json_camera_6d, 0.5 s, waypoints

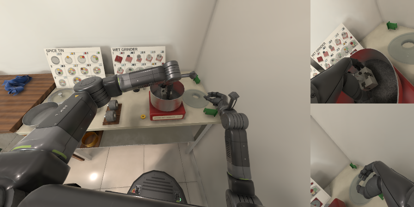R 311 -44 609, -49 -33 81, 85 -37 37, 19, tips 15 30 124, 23 64 125, 6 64 125, -10 40 66, -21 39 59. L 70 -72 625, -2 66 75, 5 75 -66, 74, tips 15 -2 124, 24 -91 125, 7 -91 125, -10 -40 61, -21 -40 55. Base. Head 7 47. Camera 576, 0 -66 -75
{"right": {"position": [0.311, -0.044, 0.609], "rotation": [-0.173, -0.869, -0.464, 0.854, -0.367, 0.369], "gripper": 0.019, "thumb": [0.015, 0.030, 0.124], "index": [0.023, 0.064, 0.125], "middle": [0.006, 0.064, 0.125], "ring": [-0.010, 0.040, 0.066], "little": [-0.021, 0.039, 0.059]}, "left": {"position": [0.070, -0.072, 0.625], "rotation": [0.999, -0.028, 0.046, 0.052, 0.747, -0.662], "gripper": 0.074, "thumb": [0.015, -0.002, 0.124], "index": [0.024, -0.091, 0.125], "middle": [0.007, -0.091, 0.125], "ring": [-0.010, -0.040, 0.061], "little": [-0.021, -0.040, 0.055]}, "base": [0.000, 0.000, 0.000], "head": [0.120, 0.819]}

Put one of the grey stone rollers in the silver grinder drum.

{"right": {"position": [0.311, -0.044, 0.609], "rotation": [-0.175, -0.868, -0.464, 0.854, -0.368, 0.367], "gripper": 0.019, "thumb": [0.015, 0.029, 0.124], "index": [0.023, 0.064, 0.124], "middle": [0.006, 0.064, 0.125], "ring": [-0.010, 0.040, 0.066], "little": [-0.021, 0.039, 0.058]}, "left": {"position": [0.070, -0.083, 0.612], "rotation": [0.999, -0.032, 0.035, 0.048, 0.748, -0.662], "gripper": 0.075, "thumb": [0.014, -0.002, 0.124], "index": [0.024, -0.092, 0.125], "middle": [0.007, -0.092, 0.125], "ring": [-0.010, -0.040, 0.066], "little": [-0.022, -0.040, 0.060]}, "base": [0.000, 0.000, 0.000], "head": [0.106, 0.816]}
